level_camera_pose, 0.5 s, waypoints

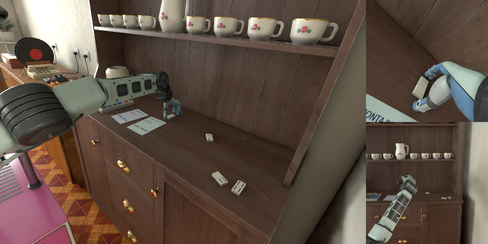R -36 387 819, 0 100 0, 66 0 75, 64, tips 12 2 105, 20 78 106, 6 79 105, -8 34 55, -18 33 50. Camera 402, 3 46 89, 100 -6 0
R491597455500600500566500575064t500500500i500500500m500500500r500500500l500500500

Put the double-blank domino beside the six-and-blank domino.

R491598455501600500566499575062t500501500i500497500m500497500r500500501l500500501
